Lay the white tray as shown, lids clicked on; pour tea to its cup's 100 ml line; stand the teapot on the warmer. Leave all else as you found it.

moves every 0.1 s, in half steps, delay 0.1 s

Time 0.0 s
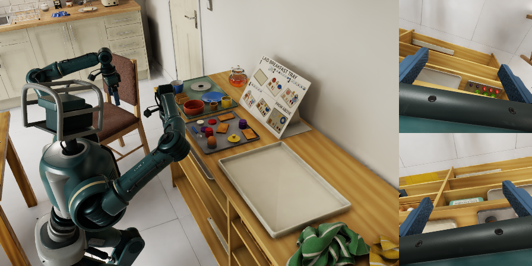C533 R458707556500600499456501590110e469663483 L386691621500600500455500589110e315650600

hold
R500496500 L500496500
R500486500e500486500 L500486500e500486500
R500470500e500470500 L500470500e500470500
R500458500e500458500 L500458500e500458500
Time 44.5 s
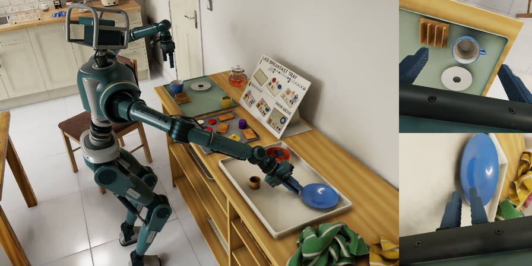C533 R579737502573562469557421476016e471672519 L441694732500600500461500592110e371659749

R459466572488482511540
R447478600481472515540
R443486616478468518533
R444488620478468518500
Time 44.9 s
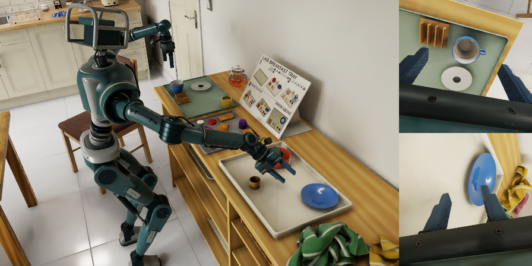C533 R570730516572564473564424490052e464667511 L441694732500600500461500592110e371659749

R445490623480466518500
R447492625479466516500
R450494626479466516500
R452494626479466516500e528478530
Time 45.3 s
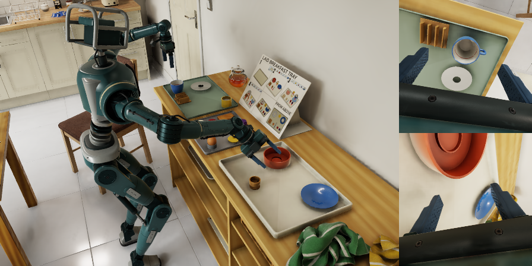C533 R559727541570569480572433519076e464665510 L441694732500600500461500592110e371659749

R452494626481464515500
R454494625481464513500
R456496627481464513500
R458496628481464513500
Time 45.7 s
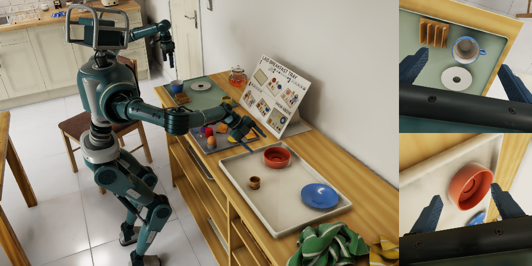C533 R549726565567573486571444543076e471661518 L441694732500600500461500592110e371660749

R460496628482464511500e546478575
R462496627482464511500e544476584
R465496629482462509500e539478587
R467498630484460508500e534486592
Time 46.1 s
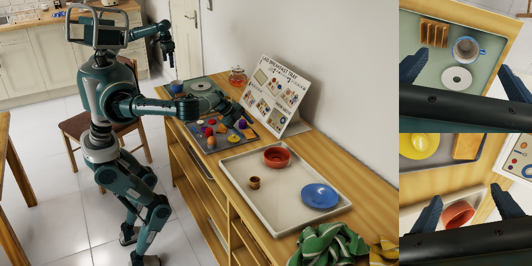C533 R540724596563577493558459570076e480656534 L441694732500600500461500592110e371659749

R469498630484460508500e528488594
R471500629484460508500e522486602
R475500630483460506500
R478500632485458506500
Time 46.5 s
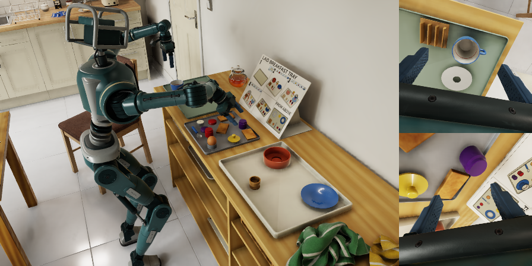C533 R533724623559581501536473589076e486653555 L441694732500600500461500592110e371659749

R480502633485458506500
R482502633484456504500
R484502632484456502500
R489504633486454502500
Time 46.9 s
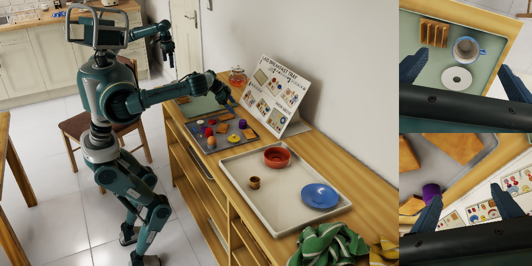C533 R529724648554584507512484598076e487654578 L441694732500600500461500592110e371659749

R492506632486452502500
R495506627487454499500
R500504603489462499500
R500502574493472498500
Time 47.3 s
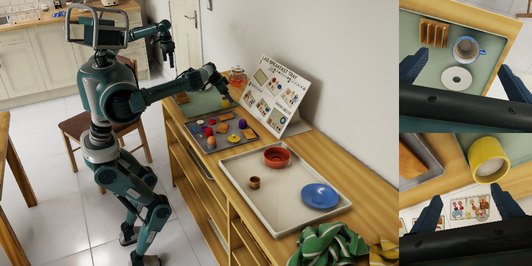C533 R526726680548586516475496597076e480661601 L441694732500600500461500592110e371659749

R503502536498484499500
hold
hold
R502498500
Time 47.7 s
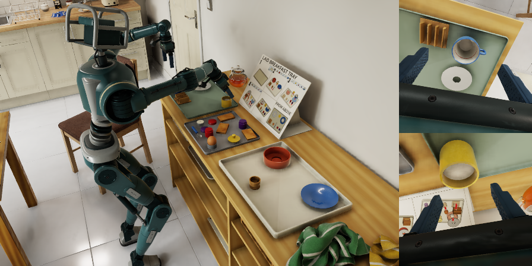C533 R526726690546587520461499592076e475665610 L441694732500600500461500592110e371659749

hold
R500500500
R497502497
R496508493
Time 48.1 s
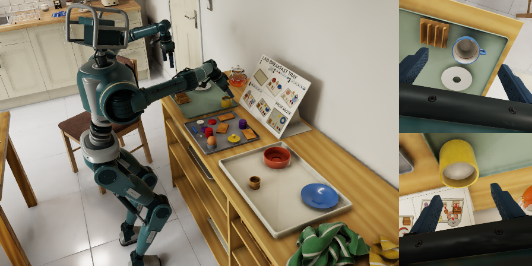C533 R526726690546587520462499592076e475665610 L441694732500600500461500592110e371659749

R497532495498500499500
R500554498
R500554500500500500500
R500540500
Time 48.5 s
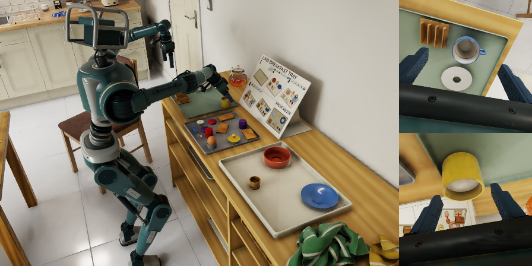C533 R526734689546587519462501592076e475668610 L441694732500600500461500592110e371659749

R500520500
hold
R500500500
R500500500500500500494
hold
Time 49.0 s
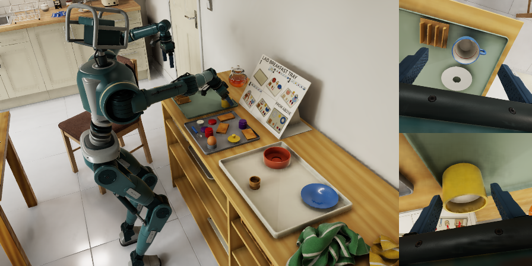C533 R526738689546586519462500592076e475671610 L441694732500600500461500592110e371659749

R500500500500500500494
R498500500500500500494
hold
R500500500500500500494
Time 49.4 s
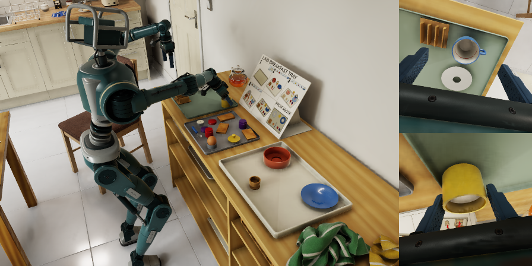C533 R526738689546586519462500592064e475671610 L441694732500600500461500592110e371659749

hold
R502500500500500500494
hold
R500500500
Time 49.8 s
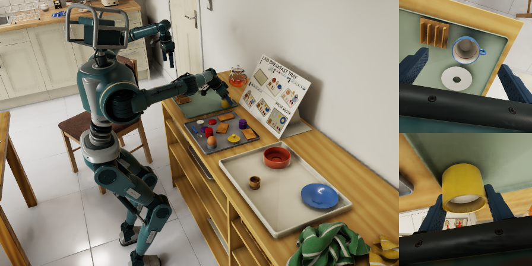C533 R526738689546586519462500592058e475671610 L441694732500600500461500592110e371659749

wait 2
R500486500
R502472493500502500500
R515464461500510500500
R524466424500518500500
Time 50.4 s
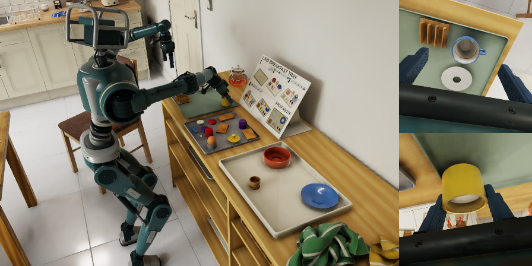C533 R526735688547586519462500593058e476669610 L441694732500600500461500592110e371659749

R533468403500522500500
R534472398500522502500
R533476401500522502500
R533478401498522500500
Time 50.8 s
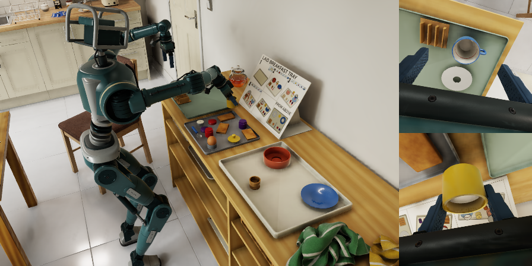C533 R533728668549586512478499598058e483661595 L441694732500600500461500592110e371659749

R533478401498520500500
R534478398500520500500
R534482398500522500500e505474431
R534484398498522500500e502480435
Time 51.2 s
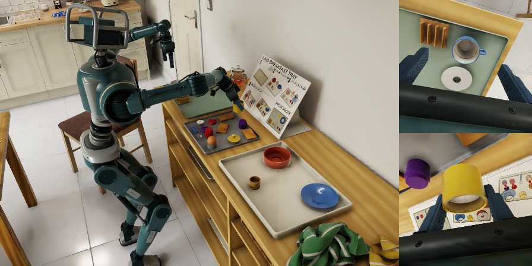C533 R539724649550586505491500600058e487656579 L441694732500600500461500592110e371659749

R532484399498522500500e500486436
R532486399500522500500
R532490399500522500500
R532490399500520500500
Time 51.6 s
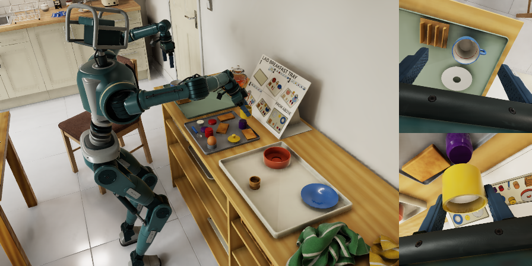C533 R546721627550586496507500600058e487653564 L441694732500600500461500592110e371659749

R534492398500520500500
R533494397500522500500
R532496397500524500500
R531498401500522500500
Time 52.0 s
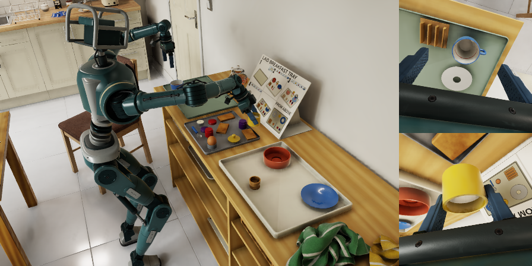C533 R553719605549587489523500597058e485653552 L441694732500600500461500592110e371659749

R528500416498520500500
R521500435498516500500
R510500465
hold
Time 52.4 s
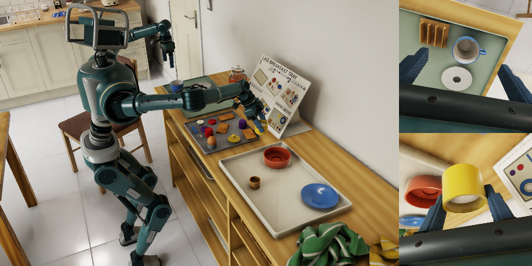C533 R559719586546587481538500593058e484654544 L441694732500600500461500592110e371659749

R500498502
hold
hold
B500498500
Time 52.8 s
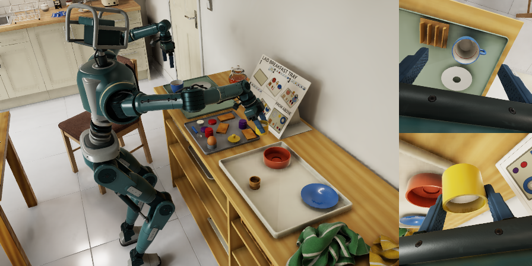C533 R559719586546587481537500593058e484654544 L441694732500600500461500592110e371659749

B500494500
B500488499
B500483499
B500479499
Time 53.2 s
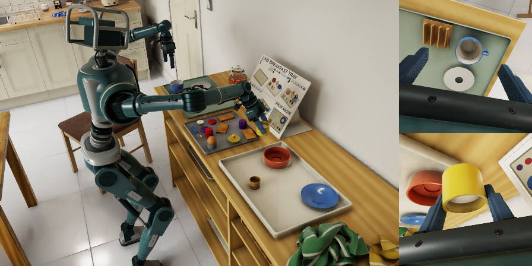C533 R560719583546587481538500593058e484654541 L443694729500600500461500592110e372659747

B500475499
B501471498
B501468498
B500466498
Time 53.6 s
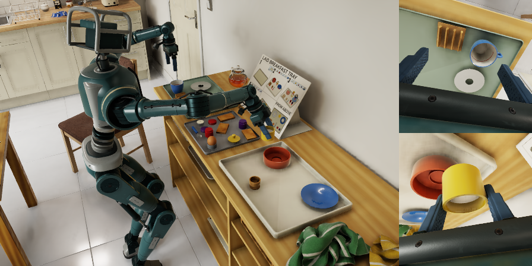C533 R565719572546587481538500593058e488654531 L448694718500600500461500592110e377659738

B500464498
B500463498
B500462498
B500462498
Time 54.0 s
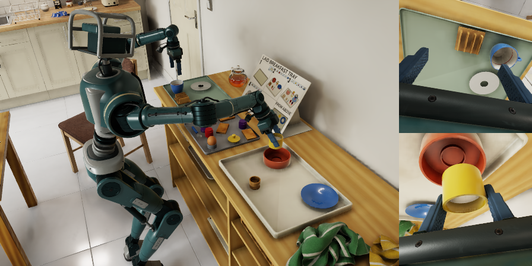C533 R571719556546587481538500592058e494654517 L455694703500600500462500592110e383659724

B500463498
B500465498
B500467498
B500469499
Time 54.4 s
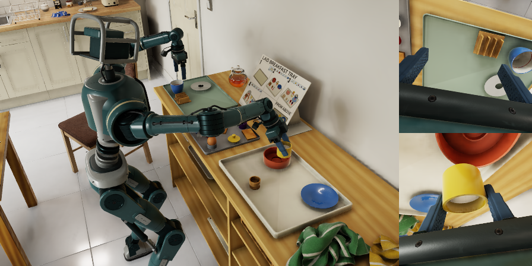C533 R576719542546587480539500592058e499654501 L460694690500600500462500593110e390659709

B500471499
B500475499
B501480499
B501484499
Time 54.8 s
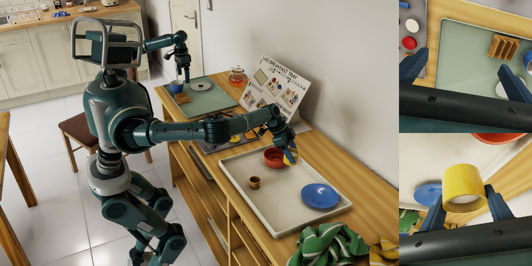C533 R581719529546587480539500592058e504654489 L466694677500600500463500593110e395659698

B500488499
B500493499
hold
hold
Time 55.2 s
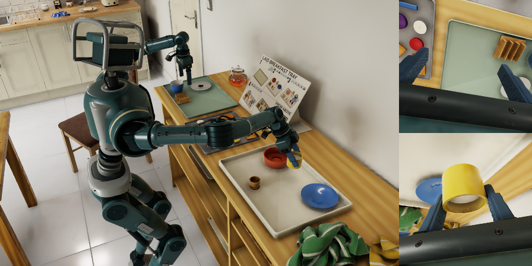C533 R582719524546587480540500592058e506654484 L468694673500600500463500593110e398659693

hold
hold
hold
hold
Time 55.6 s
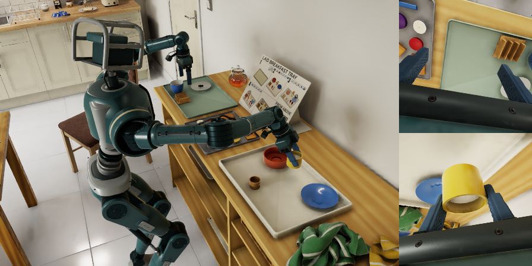C533 R582719525546587480540500592058e506654484 L468694673500600500463500593110e398659693

R517522502
R536544503
R545554505
R539548507
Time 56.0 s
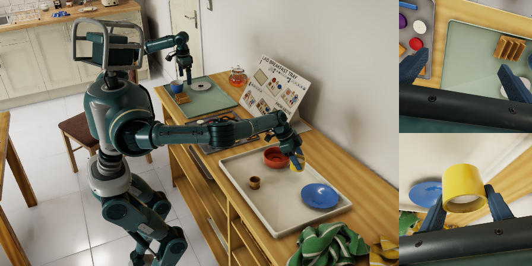C533 R587725525545587480540501592058e507657488 L468694673500600500463500593110e398659693

R523542502
R508538500
R500532500
R498526500500500500514
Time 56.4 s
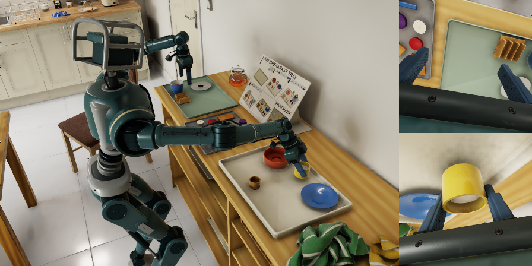C533 R592734526546587480540500592058e509663494 L468694673500600500463500593110e398659693

R500516500
hold
hold
R498500500
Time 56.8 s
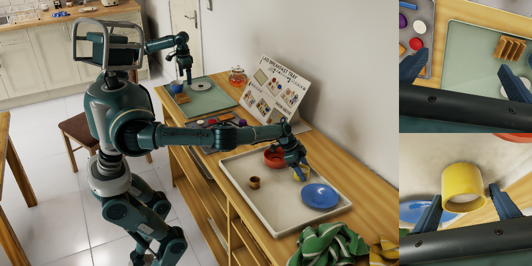C533 R592737526546587480540501592072e510665494 L468694673500600500463500593110e398659693

hold
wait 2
R500486500
R500472500
R500456500
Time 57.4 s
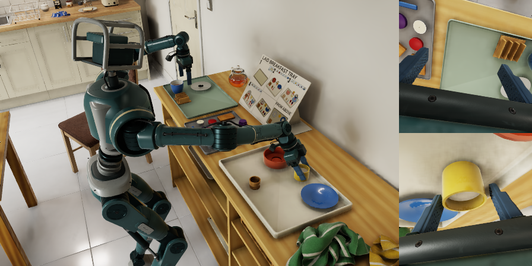C533 R591735526546587480539501592072e510665494 L468694673500600500463500593110e398659693

R493448506502500500494
R459452533507508504500
R419464564513516509494
R400472583513520511494
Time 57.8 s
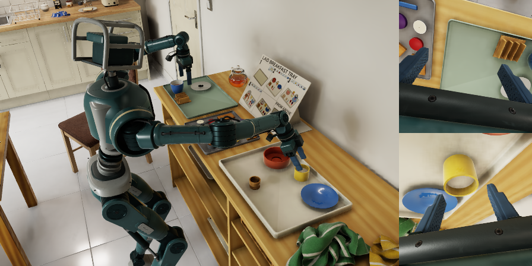C533 R588727528544588481541499591066e509659492 L468694673500600500463500593110e398659693

R396476584515522511494e499470511
R394482587515522511494
R392486587513520511494
R392490587513520511494
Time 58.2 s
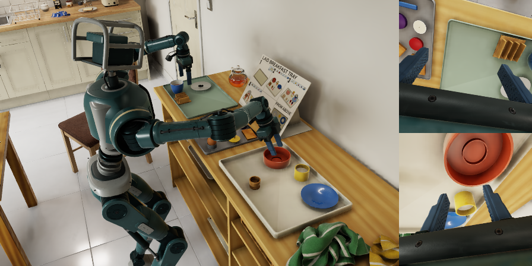C533 R564721548535593485556492582050e508653493 L468694673500600500463500593110e398659693

R392494587514520513494
R392496587512520514494
R392500587512520514494e504488557
R394504587511522512494e503492559
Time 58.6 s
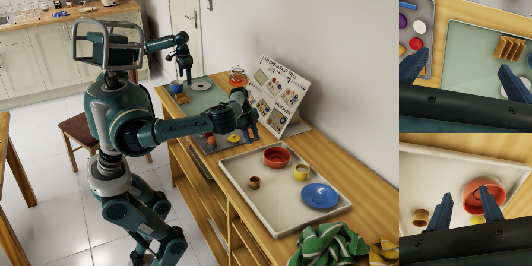C533 R541719567525596489568490572038e509652500 L468694673500600500463500593110e398659693

R394506587511522512494
R394512585510520514494
R394514585510520514494
R394518587510522514493
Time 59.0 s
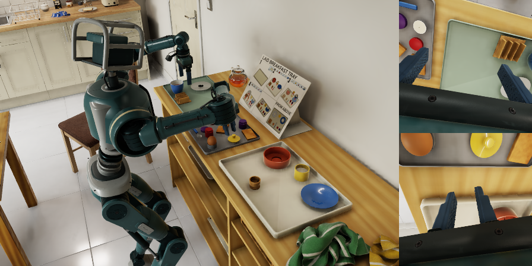C533 R518721585515599493580492560026e509651514 L468694673500600500463500593110e398659693

R394520587510522514500
R398526584507522513500
R403528581507522513500e481520579
R420526566507518511500e481518565
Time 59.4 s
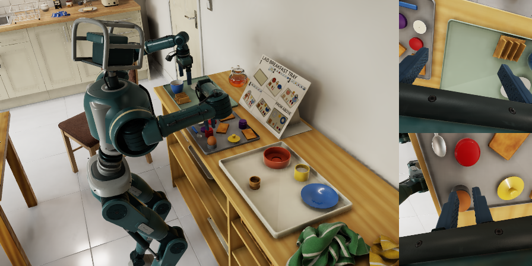C533 R496726603505600497589496546023e507655531 L468694673500600500463500593110e398659693

R442520548504514509500e485516545
R469510524
hold
R500500500
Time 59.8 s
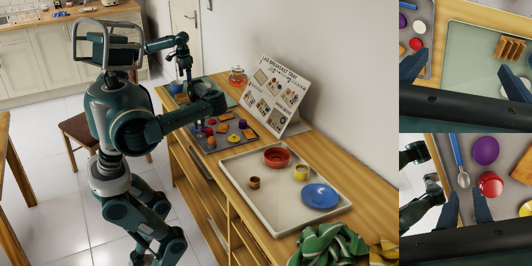C533 R485729612500600499592500538023e504658542 L468694673500600500463500593110e398659693

hold
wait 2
R493516520
R483530539500502500500
R479536547
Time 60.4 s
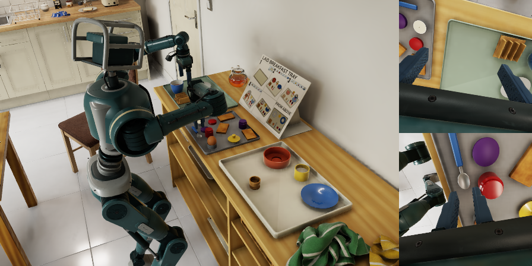C533 R485729612500600500592500538023e503659543 L468694673500600500463500593110e398659693

R482534542
R490532525
R496530509
R500528502
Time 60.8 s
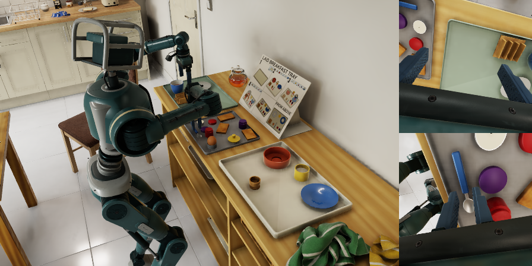C533 R481738622500600499593500538023e499664552 L468694673500600500463500593110e398659693

R500524500
R500516500
hold
hold
